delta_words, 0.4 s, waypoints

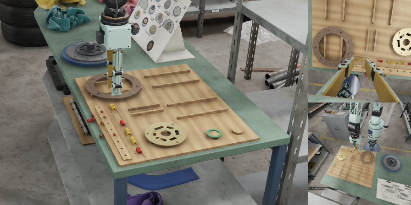R -106 815 1532, -1 100 2, 32 2 -95, 45. Base. Camera 919, 2 50 87, 100 -4 0

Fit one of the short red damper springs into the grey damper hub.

R right 31 down 9 near 101 tipnear 1 ccw 2 tipright 1 B500500500
